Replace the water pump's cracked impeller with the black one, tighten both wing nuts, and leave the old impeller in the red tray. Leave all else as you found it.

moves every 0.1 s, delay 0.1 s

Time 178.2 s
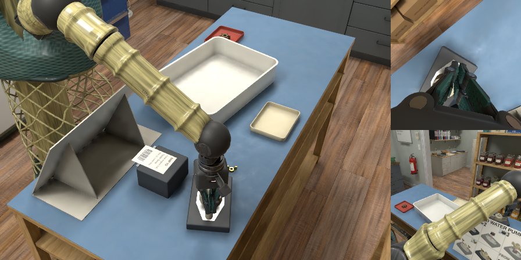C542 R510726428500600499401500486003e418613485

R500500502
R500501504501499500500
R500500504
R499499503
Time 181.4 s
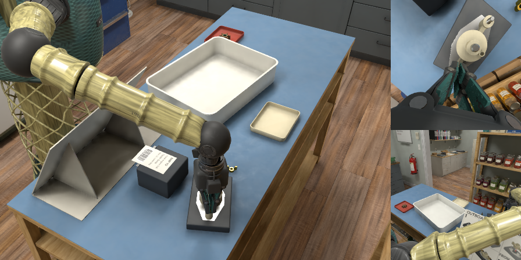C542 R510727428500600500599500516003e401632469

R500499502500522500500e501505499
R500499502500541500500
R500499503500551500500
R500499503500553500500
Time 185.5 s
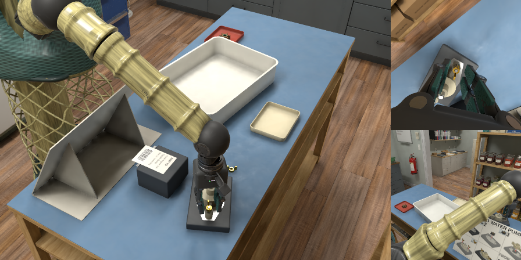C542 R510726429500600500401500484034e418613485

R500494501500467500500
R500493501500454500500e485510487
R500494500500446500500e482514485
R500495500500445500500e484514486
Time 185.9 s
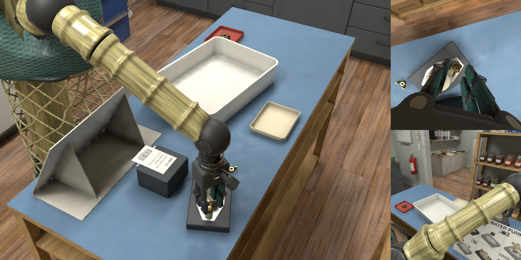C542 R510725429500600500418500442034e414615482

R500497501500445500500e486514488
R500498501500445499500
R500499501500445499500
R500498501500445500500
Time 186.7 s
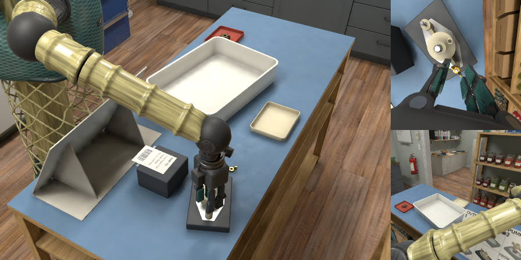C542 R510724429500600500563500423034e403627472

R500503502500448500500e495515493
R501506502500451500500
R499508501500455500500
R500505501500471499500
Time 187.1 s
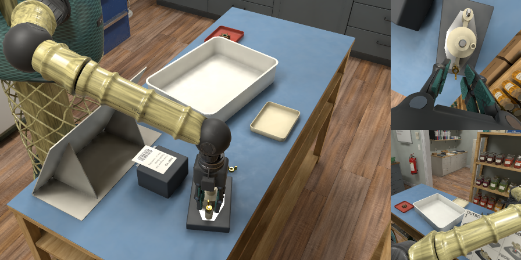C542 R510725429500600500599500489034e401632470

R500502501500489499500
hold
hold
R500499503499500500466
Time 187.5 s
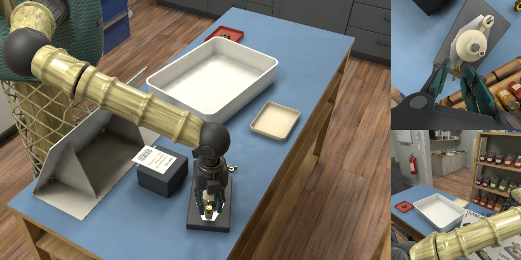C542 R510727428500600500599500516034e401633469

hold
hold
hold
R500498502500502500500
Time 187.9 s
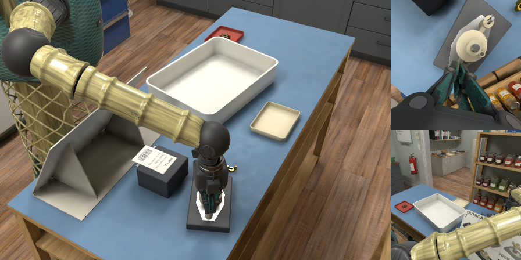C542 R510727429500600500599500516003e401633469

R500498502500518500500
R500498502500538500500e504500501
R500499502500549500500
R499499502500552500500
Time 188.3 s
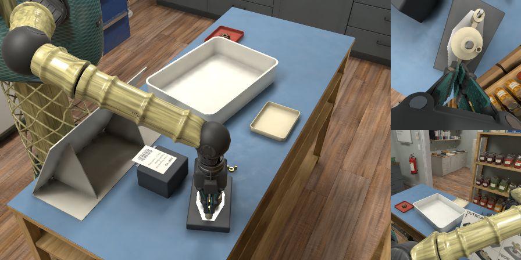C542 R510727429500600500599500488003e401631470

R499499502500553500500
R499499502500553500500e509496504
R499499502501552501500
R499499502501552501500
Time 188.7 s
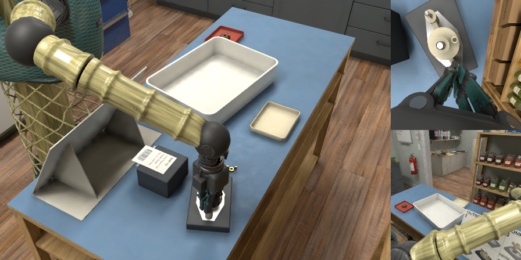C542 R510727428501600499562499421003e404626473

R499499502500553500500e510494506
R499499503500553500500
R498499503500552501500e512496506
R498499503500553501500
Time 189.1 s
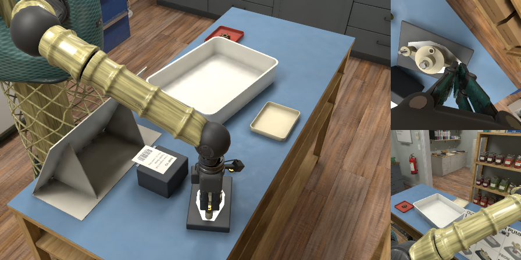C542 R510727428501600500498500400003e408620477

R499499503500553501500
R499499503501552501500
R499499504500553501500e515497509
R499499504500551501500
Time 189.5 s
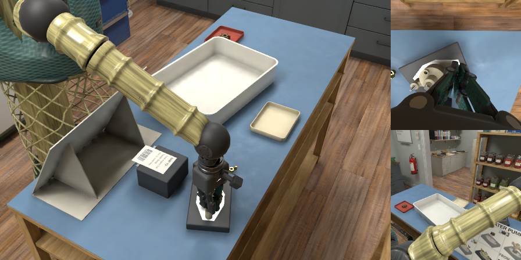C542 R510727428501600500422501438003e414614482

R499499503501534501500
R499499503501515501500
hold
hold
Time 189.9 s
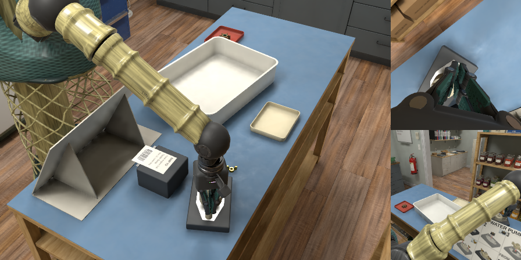C542 R510727428500600499401500485003e418610486

R499499501500500500500
hold
hold
hold
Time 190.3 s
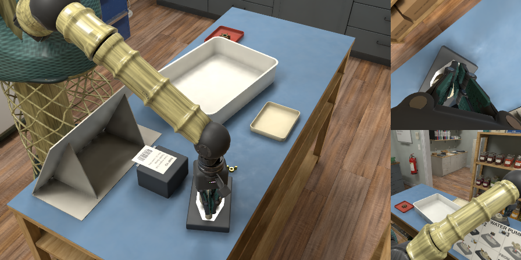C542 R510727428500600499401500485003e418611486

R499500501500500500500
hold
hold
hold
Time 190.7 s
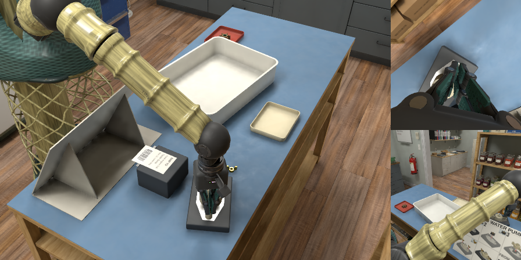C542 R510727428500600499401500485003e418611486

hold
R499500501500500500528
R499499503501499500500
R500499503
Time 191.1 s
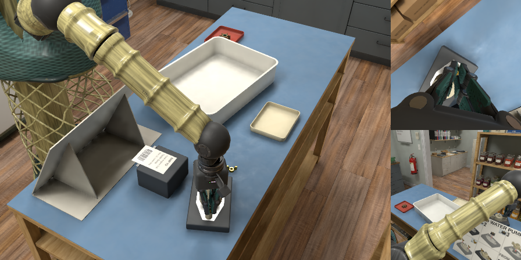C542 R510727428500600499401500485015e418612486

R500500501
R499500500500494500500
R499499499500481500500
R499496499500467500500
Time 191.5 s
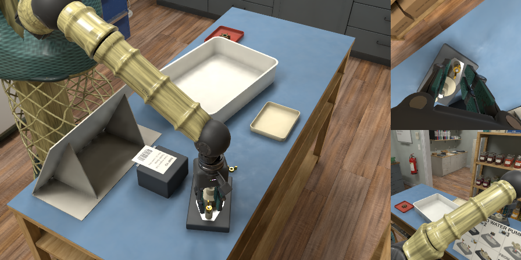C542 R510726429500600500402500478034e418613485

R500493500500454500500e484510487
R500492502500446500500e482513485
R500494502500444500500e484514486
R500496501500445499500e486514487
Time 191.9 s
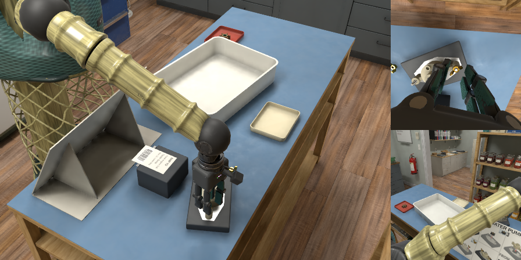C542 R509724429500600500440500420034e412617480

R500499501500445499500e487515488
R500499501500445500500
R500499501500445500500
R500500500500445500500e490515490
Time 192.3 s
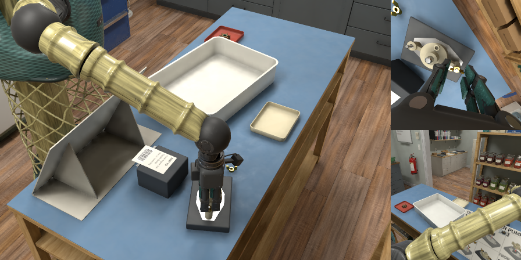C542 R510723429500600500518500402034e407622475

R500500500500446499500
R500500500500446499500
R500500501500446500500e493512494
R500502502499448500500
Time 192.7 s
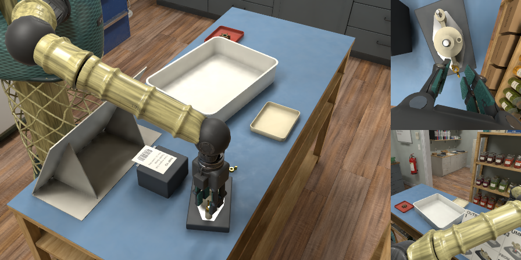C542 R510724428500600500578500437034e403628472

R500505502499451500500
R500506503500455500500e496515494
R500505503500471500500e497512495
R500502502500489500500e499505499
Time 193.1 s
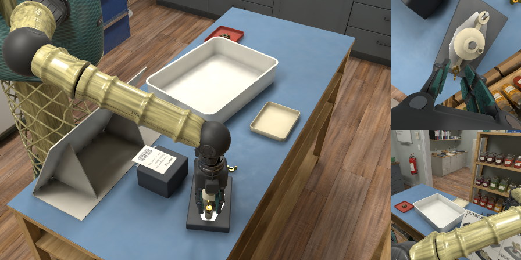C542 R510727428500600500599500511034e401633469

hold
R500498503
hold
hold
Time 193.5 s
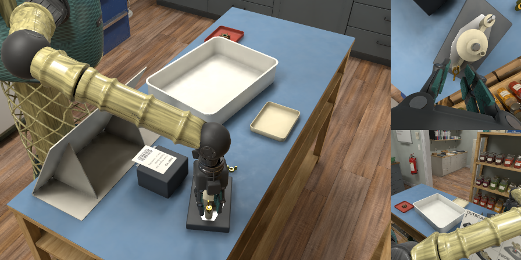C542 R510727428500600500599500516034e401633469

R500499502500500500466
hold
hold
hold
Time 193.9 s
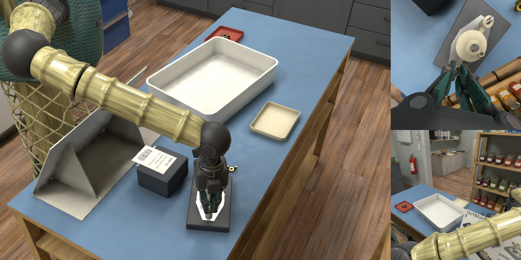C542 R510727429500600500599500516003e401633469

hold
hold
R500500501500508499500
R499500501500528500500
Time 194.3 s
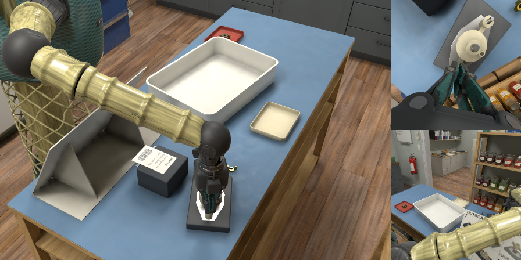C542 R510727429500600500599500514003e401633469

R499500501500545500500
R499501502500552500500e506495503
R499501502500553500500
R498501502500552501500
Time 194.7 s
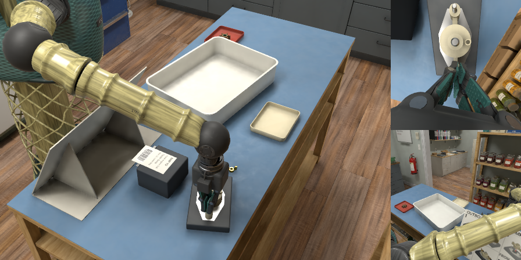C542 R510727429501600500587499451003e402630471

R498501502500553501500e508494505
R498501503501553501500
R498501503501552501500
R498501504501553501500e511491508
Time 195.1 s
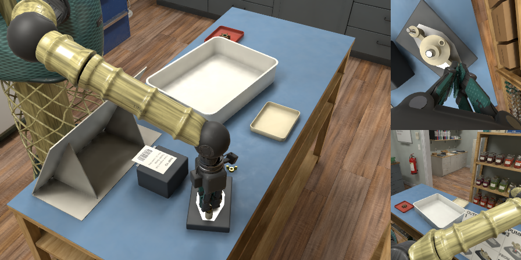C542 R510727428501600500527499404003e405625473

R498501504500552501500e510493507
R497501505500553501500
R498501505501552501500
R498501505501553501500
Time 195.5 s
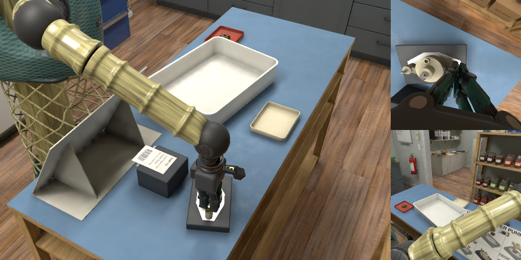C542 R510727428501600499451500413003e409619478

R498501506501553501500e515494510
R498501506501553502500e515496510
R499501506501544502500e515500508
R499501506501524501500
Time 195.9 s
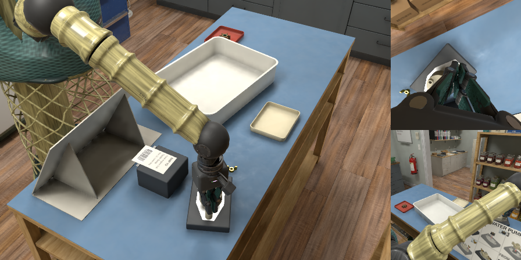C542 R510727428501600499404501472003e415612484

R499501506501507501500
hold
hold
R499499502500500500500
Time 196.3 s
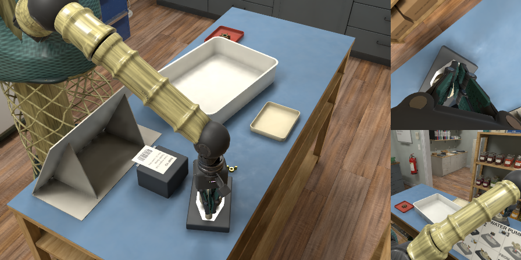C542 R510727428501600499401500485003e418610486

hold
hold
hold
R499500501500500500500
